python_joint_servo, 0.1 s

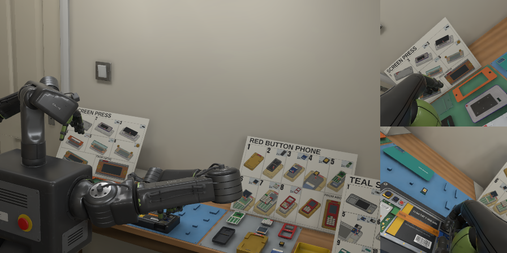R joints 115 62 -122 138 -133 68 -88, 420 -214 28, 8 3 -100, 99 -7 8, 4, tips 17 33 106, 18 61 108, 6 44 72, -10 40 65, -22 40 58. L joints 109 54 -72 108 81 -96 52, 472 235 246, 0 0 -100, -100 0 0, 96, tips 15 12 123, 21 -106 124, 4 -106 125, -13 -107 122, -28 -104 102. Torso joints 275. Base. Camera -855 -837 726, 89 39 -25, 41 -91 6
right.servo_j([2.006, 1.077, -2.133, 2.403, -2.320, 1.195, -1.539])
right.gripper.move(0.004)
right.move_thumb(0.017, 0.033, 0.106)
right.move_index(0.018, 0.061, 0.108)
right.move_middle(0.006, 0.044, 0.072)
right.move_ring(-0.010, 0.040, 0.065)
right.move_little(-0.022, 0.040, 0.058)
left.servo_j([1.898, 0.949, -1.254, 1.888, 1.414, -1.681, 0.903])
left.gripper.move(0.096)
left.move_thumb(0.015, 0.012, 0.123)
left.move_index(0.021, -0.106, 0.124)
left.move_middle(0.004, -0.106, 0.125)
left.move_ring(-0.013, -0.107, 0.122)
left.move_little(-0.028, -0.104, 0.102)
torso.move(0.275)
base.move(0.000, 0.000, 0.000)

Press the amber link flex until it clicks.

right.servo_j([2.057, 1.053, -2.126, 2.377, -2.212, 1.206, -1.576])
right.gripper.move(0.005)
right.move_middle(0.006, 0.044, 0.074)
right.move_ring(-0.010, 0.040, 0.066)
right.move_little(-0.021, 0.039, 0.060)
